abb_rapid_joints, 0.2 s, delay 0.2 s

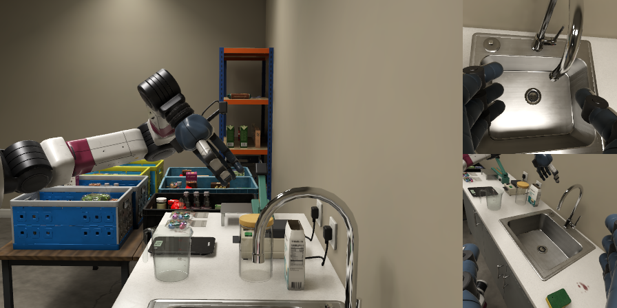R joints 142 52 47 99 14 -60 -13, 470 -117 1382, -8 97 -24, 94 15 29, 126, tips 0 -75 145, 23 74 147, 0 74 147, -23 74 147. L joints 141 84 71 120 -107 -96 162, 471 496 1284, 57 33 -75, 63 -77 14, 76, tips 0 47 145, 23 -46 147, 0 -46 146, -23 -46 147. Torso joints 292. Camera 1206 -215 1464, -71 69 -13, 70 71 1
T_ROB_R: MoveAbsJ [141.8,52.1,46.7,98.8,14.0,-60.5,-13.1], vmax, fine, tool0;
T_ROB_R: g_MoveTo 126.1;
T_ROB_R: Set_thumb [0.0,-75.3,145.1];
T_ROB_R: Set_index [23.0,73.6,146.7];
T_ROB_R: Set_middle [0.0,73.6,146.7];
T_ROB_R: Set_ring [-23.0,73.6,146.7];
T_ROB_L: MoveAbsJ [140.6,83.8,71.2,120.1,-107.4,-95.9,161.8], vmax, fine, tool0;
T_ROB_L: g_MoveTo 75.7;
T_ROB_L: Set_thumb [0.0,47.3,145.1];
T_ROB_L: Set_index [23.0,-45.7,147.0];
T_ROB_L: Set_middle [0.0,-46.1,146.4];
T_ROB_L: Set_ring [-23.0,-45.7,147.0];
Set_torso [292.2];

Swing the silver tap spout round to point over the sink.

Stop;
